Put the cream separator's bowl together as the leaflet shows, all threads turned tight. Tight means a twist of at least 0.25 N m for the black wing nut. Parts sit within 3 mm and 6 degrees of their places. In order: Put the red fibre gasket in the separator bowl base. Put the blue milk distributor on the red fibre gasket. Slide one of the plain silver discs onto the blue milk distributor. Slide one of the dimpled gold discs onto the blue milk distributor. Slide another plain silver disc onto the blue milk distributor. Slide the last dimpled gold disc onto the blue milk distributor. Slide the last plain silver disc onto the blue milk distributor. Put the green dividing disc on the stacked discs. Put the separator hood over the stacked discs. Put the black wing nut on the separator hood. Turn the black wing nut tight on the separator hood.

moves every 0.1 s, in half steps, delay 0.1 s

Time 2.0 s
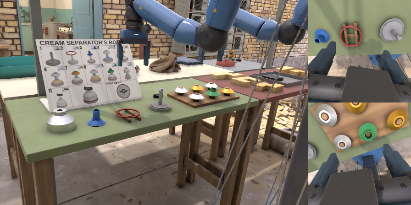C519 R569547545500600500592500539094e632508499 L483548492500600500592500539094e546513448

hold
L504496496506498503500
L512490487513496507500
L519486480520494511500
L522482477524494515500
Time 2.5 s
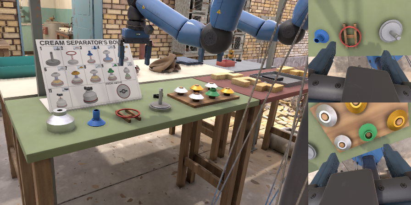C519 R569548545500600500592500539094e632508500 L485546490496600507591501541094e549514446

L525480474527494515500
L525478474529492516500
L523478475529492516500
L518484481522494512500
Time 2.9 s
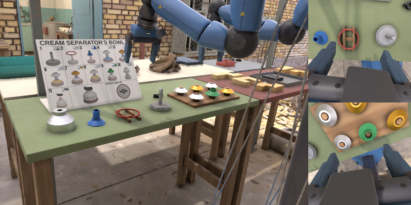C519 R569548544500600500592500539094e632508500 L490542484483595527589502546094e564515436

L508492491
hold
hold
hold
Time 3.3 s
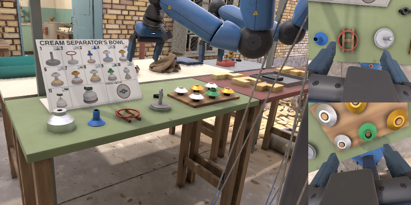C519 R569548545500600500592500539094e632508500 L492540483479592533588503548094e573514433

hold
L501500499 B500503502
B502512507
B503524514
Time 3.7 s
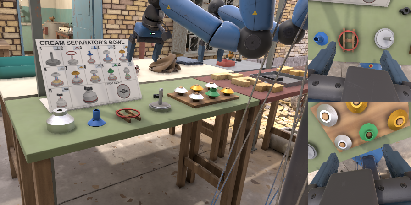C519 R568548544500600500592500539094e632508499 L491540482479592533588503548094e572514433

B504534520
B505543525
L487506496501500499500 B506549529
L493502496 B506552531
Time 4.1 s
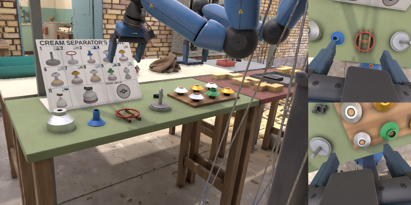C519 R546548536500600500589500545094e615508496 L473540469477592531584503554094e559514426

B505552531
B505549529
B505543526
B504535522
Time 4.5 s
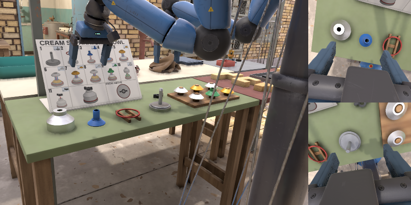C519 R514548521500600500585500553094e587508488 L448540447474592529579502562094e539514413

B503526516
B502515509
hold
hold
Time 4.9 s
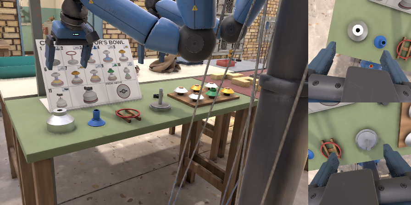C519 R500548514501600500582499557094e573508483 L437541437473592529576502565094e528514406

hold
hold
hold
hold
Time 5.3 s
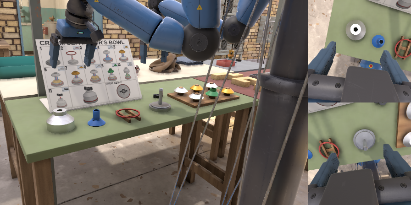C519 R503547515500600500582500557094e573508484 L440540438473592528576503565094e529514406

R523516505500500500490 L506518525493502493500 B500500500
R557532515500500500500 L521534556487504488500
R583542523 L536542575483506486500
R591546526 L549546579481506485500
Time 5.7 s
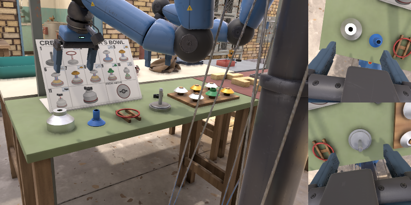C519 R510552517500600500582500557094e579510482 L442545446479595522578502563094e526514405

R591548526 L560552568484506485500
R588548523 L568558553485504486500
R587548521 L578560543488504489500
R587548521 L585558536493504490500
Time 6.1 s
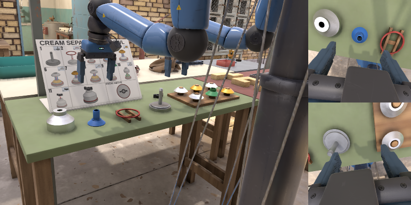C519 R531563523500600500582501557084e594514477 L456558461490599510580502560094e522515404

R590550521501500499500 L587556536493502490500
R587550521 L586556537491502489500
R567544519 L582562536491504489500
R543534513 L572566532491504492500
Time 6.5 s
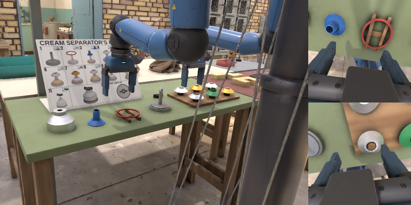C519 R550574527500600500582500557084e604515470 L475571469497600503582501558094e522514401

R520520505 L546564521
L522554509
L507530501
L501508499
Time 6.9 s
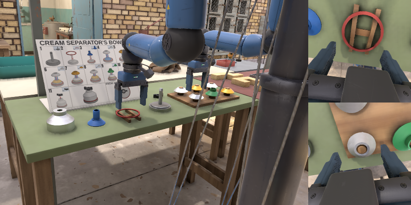C519 R554578529500600500582500557084e606515468 L484584473500600499582501557094e519515402

L500500500501500499500
hold
L500502500
L503520500
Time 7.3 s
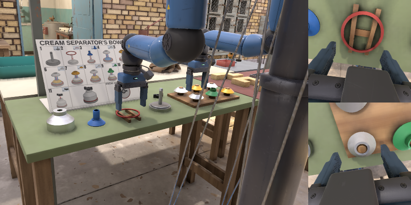C519 R554578528500600500582500557084e606515468 L484584473500600500582500557094e519515402

L503538500
L500536503
L497524506
L495512511
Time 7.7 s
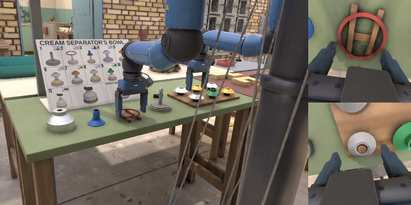C519 R554578528500600500582500557084e606515468 L484591473500600500582500557094e519515403

L493504513
L495502509
hold
hold
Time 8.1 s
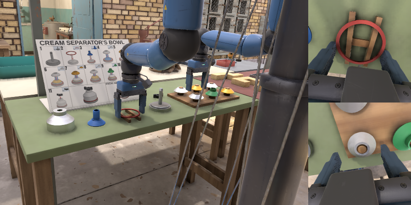C519 R554578529500600500582500557084e606515468 L483593475500600500582500557094e518515406

L500498500500500500492
hold
hold
hold
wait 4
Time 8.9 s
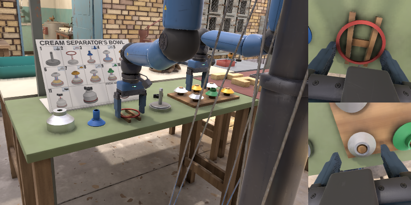C519 R554578528500600500582500557084e606515468 L483592475500600500582500557094e517515406

hold
hold
L500494500
L500466500
L503436500
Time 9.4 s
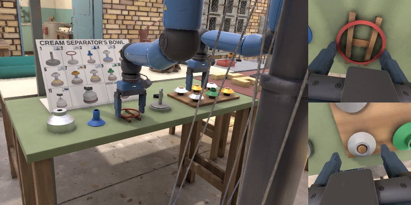C519 R554578528500600500582500557084e606515468 L483592475500600500582500557092e518515406

L512416508
L523410519
L545428540
L564454557
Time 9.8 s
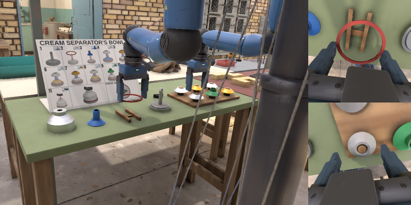C519 R554578528500600500582500557084e606515468 L485575477500600500582500557092e518515404

L574476567
L579492571
L579500571
L577504567
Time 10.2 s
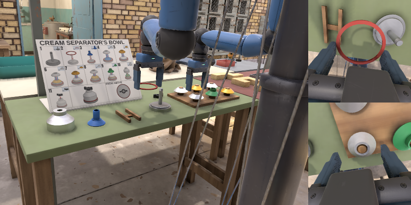C519 R554578528500600500582500557084e606515468 L501568491500600500582500557092e515515413

L560512551
L538520533
L517514516
L504504504
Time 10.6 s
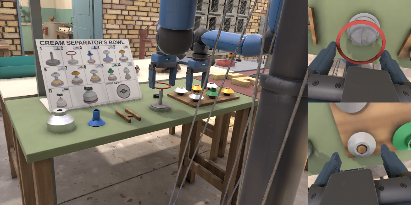C519 R554578529500600500582500557084e606515468 L514571503500600500582500557092e516514423

hold
hold
L503526500
L503552500
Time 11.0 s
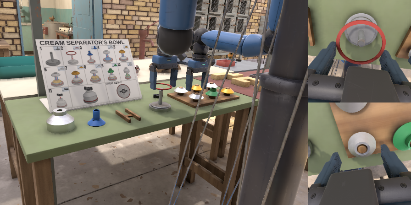C519 R554578528500600500582500557084e606515468 L514571504501600500582500557092e516514424

L503566500
L501566501
L500552500
L500534500
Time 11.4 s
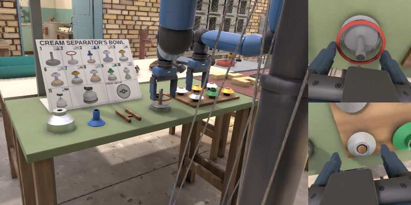C519 R554578529500600500582500557084e606515468 L515585504500600500582500557092e516513425

L500524500
L500518500500500500510
hold
hold
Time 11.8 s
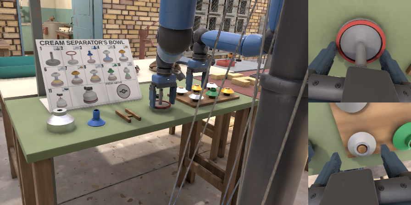C519 R554578528500600500582500557084e606515468 L515591504500600500582500557092e516513426

L500492500
L499482501
L492484512
L485494519
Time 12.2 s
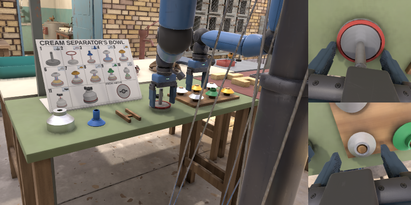C519 R554578528500600500582500557084e606515468 L515590504500600500582500557094e516513426

L488498516
hold
hold
L501500499501500501489
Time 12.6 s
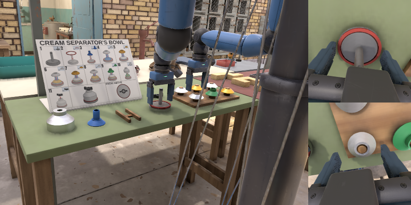C519 R554578529500600500582500557084e606515468 L512589507501600500582500557094e515512429

hold
L501500499500500500500
hold
hold
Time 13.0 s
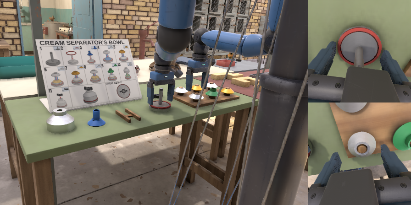C519 R554578528500600500582500557084e606515468 L513589507500600500582500557094e515513429

hold
hold
L500508500
L500516500
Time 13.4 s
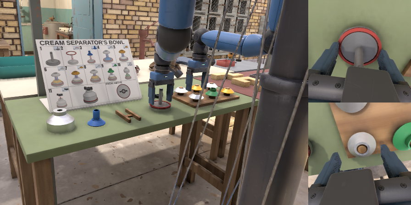C519 R554578529500600500582500557084e606515468 L513589507500600500582500557083e515513429

L500518500
L500520500
L499524499
L499528499
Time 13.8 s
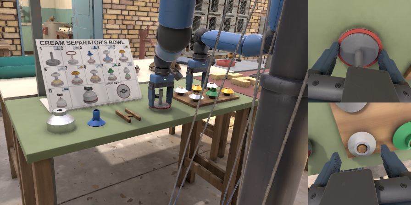C519 R554578528500600500582500557084e606515468 L513591507500600500582500557083e515512430

L499530499
hold
hold
L500496497
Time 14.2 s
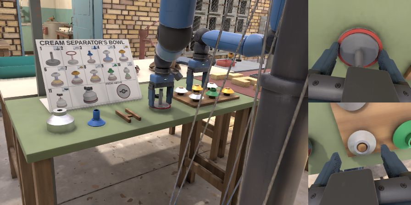C519 R554578528500600501582500557084e606515468 L513591507500600500582500557083e515512431

L499462499
L497420503
L494402495500500500463
L472418474
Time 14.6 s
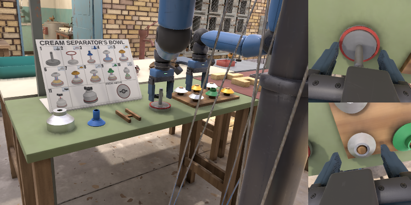C519 R554578529500600500582500557084e606515468 L512583507500600500582500557083e515513428

L448446453
L429478441
L417500436
L413510435
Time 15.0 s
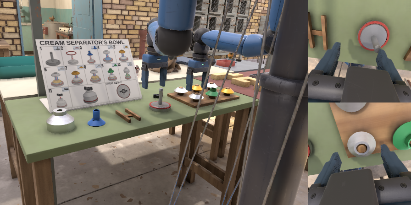C519 R554578528500600500582500557084e606515468 L502570498500600500582499557069e514514419

L415512433
L417510433
L417510433
L417510433
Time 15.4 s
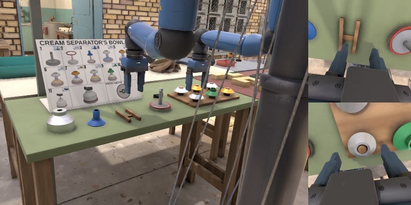C519 R554578529500600500582500557084e606515468 L483573484501600500582499557046e515515410

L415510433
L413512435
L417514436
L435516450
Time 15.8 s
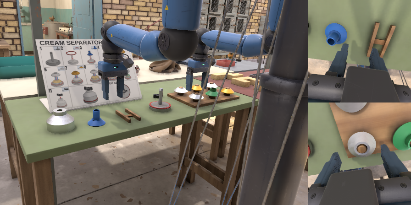C519 R554578528500600500582500557084e606515468 L465575469501600500582499557046e516515408

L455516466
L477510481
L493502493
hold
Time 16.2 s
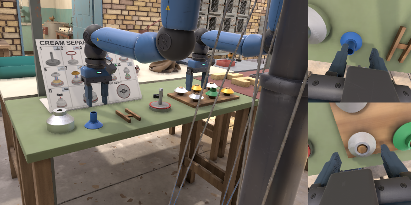C519 R554578528500600500582500557084e606515468 L454578461501600500582499557046e515515409

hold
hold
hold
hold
